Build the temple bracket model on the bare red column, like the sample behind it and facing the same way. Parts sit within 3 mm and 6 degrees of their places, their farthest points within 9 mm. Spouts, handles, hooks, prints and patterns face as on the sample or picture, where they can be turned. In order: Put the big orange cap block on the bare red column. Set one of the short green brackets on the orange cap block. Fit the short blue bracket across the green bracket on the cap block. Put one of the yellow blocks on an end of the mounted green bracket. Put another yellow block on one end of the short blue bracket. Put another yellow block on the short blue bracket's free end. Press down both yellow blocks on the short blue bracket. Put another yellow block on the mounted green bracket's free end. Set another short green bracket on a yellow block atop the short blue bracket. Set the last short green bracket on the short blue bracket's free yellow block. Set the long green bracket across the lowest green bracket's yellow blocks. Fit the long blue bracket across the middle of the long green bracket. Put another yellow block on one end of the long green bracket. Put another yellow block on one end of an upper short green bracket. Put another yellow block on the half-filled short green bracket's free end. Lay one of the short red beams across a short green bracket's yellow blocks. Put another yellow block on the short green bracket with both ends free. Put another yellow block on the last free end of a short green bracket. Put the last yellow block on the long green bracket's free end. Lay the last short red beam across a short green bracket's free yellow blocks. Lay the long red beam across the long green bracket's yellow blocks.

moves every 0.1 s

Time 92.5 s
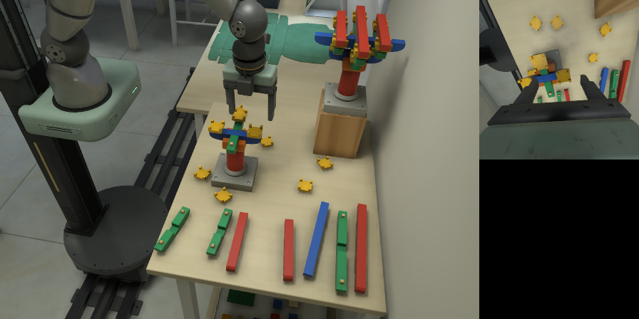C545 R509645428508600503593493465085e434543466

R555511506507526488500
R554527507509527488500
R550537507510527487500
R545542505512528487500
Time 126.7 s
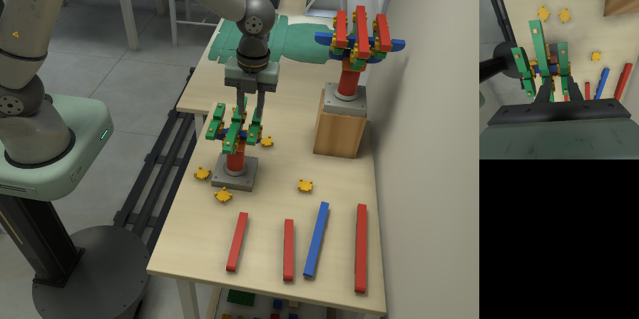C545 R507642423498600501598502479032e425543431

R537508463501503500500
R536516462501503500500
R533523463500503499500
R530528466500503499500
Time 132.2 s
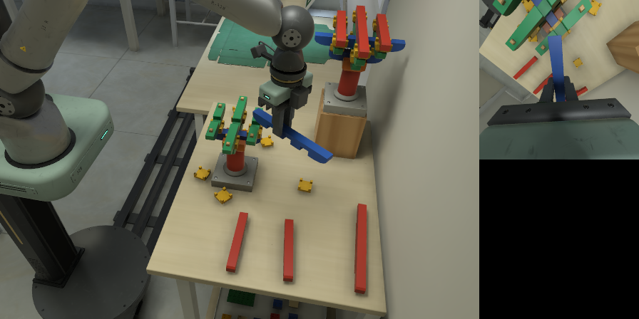C545 R520637408501600500569500573019e434550418

R460482531500470501500
R458489531500471500500
R458497529500475500500
R460504527500479501500
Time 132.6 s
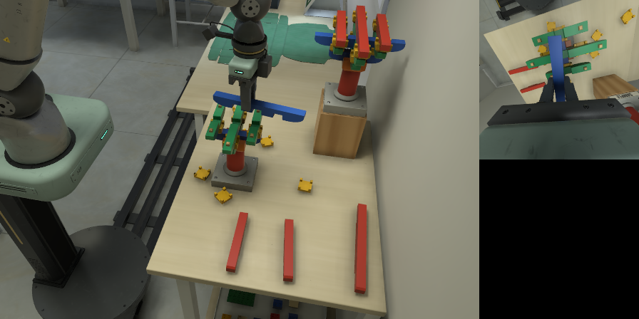C545 R501632422501600500531500595019e417539420

R468512521500487501500
R478516514501494501500
R489515508
R497510503500500500500
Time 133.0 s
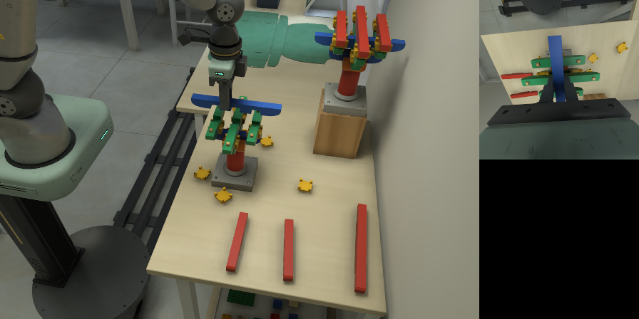C545 R491638428500600500518500598019e411536422

R500505500
R500502499
hold
hold
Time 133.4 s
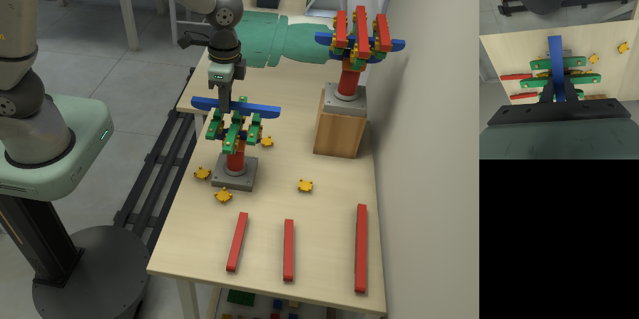C545 R491640429500600500519500598019e412537422

R500508500
R500516499
R500516499
R500511499500500499500
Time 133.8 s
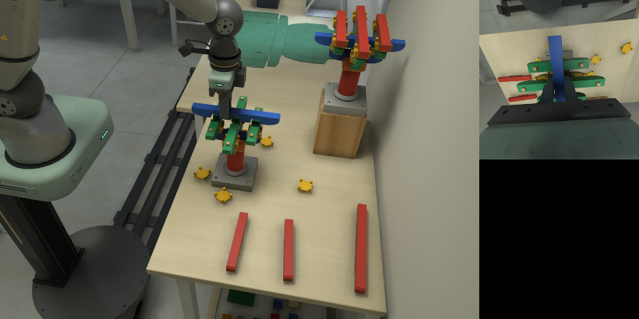C545 R491645428500600500519500598019e414538422

R500508500
R500508500
R500509500
R500510500
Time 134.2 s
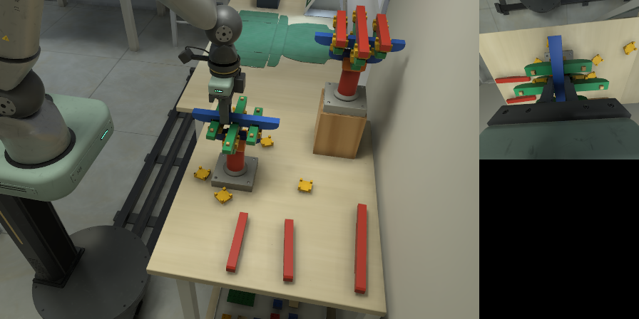C545 R491649428501600500519500598019e416538422

R500510500
R499508500
R499508500
hold
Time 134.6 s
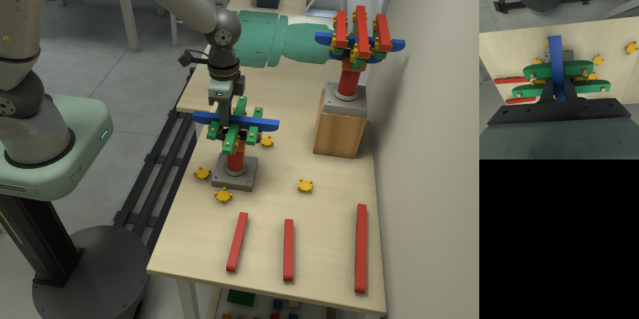C545 R491650428502600500519500598019e417539422

R500508500
hold
R501500500500500500500
hold
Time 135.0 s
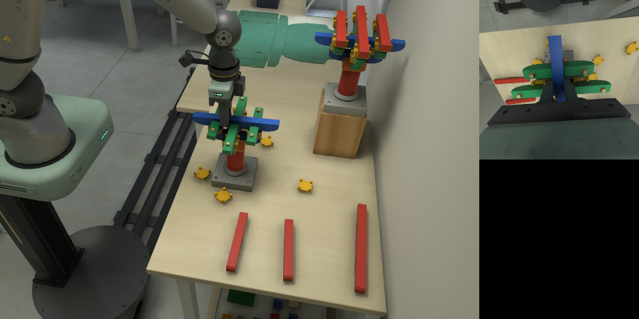C545 R491650428501600500519500598019e417539422

hold
hold
R500500500
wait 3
R500500500500500500512
hold
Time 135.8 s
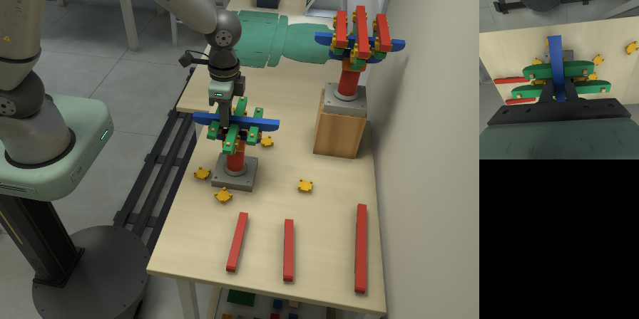C545 R491650428501600500519500598032e417539422

hold
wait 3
R500500500500500501500
R500500499
hold
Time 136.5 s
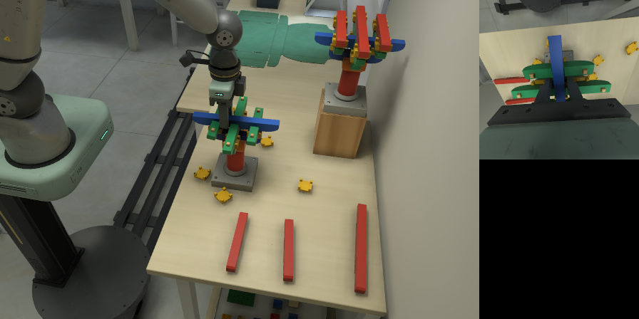C545 R491650428501600500519500598031e417539422

hold
hold
R500492501500500500540
R499485501500499500540
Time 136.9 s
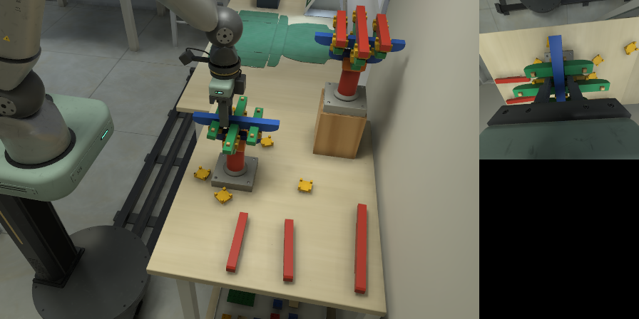C545 R491648428501600500519500598048e416539422

R499485500500496500540
R500488500500491500519
R502491500500484500500
R502493499499477500500
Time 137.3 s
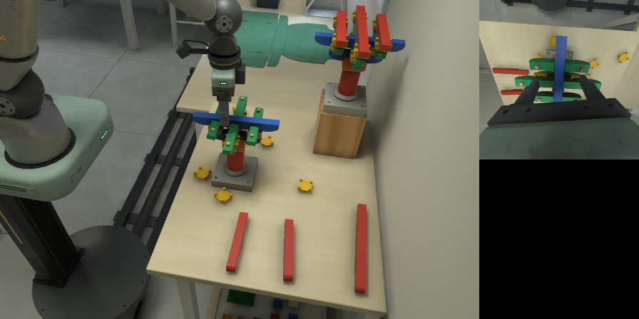C545 R491643428501600500504500600082e413537421

R502495499499473501500
R503495500499471501500
R504496500499470500500
R505497499500471500500
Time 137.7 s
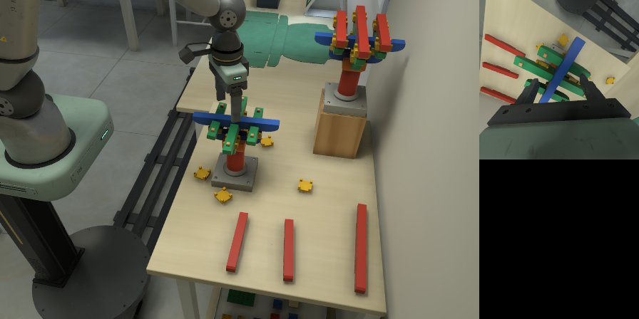C545 R492641428501600499456501590082e414537420

R505498499500471500500
R506499499500470500500
R506500499500470501500
R506502499500471501500
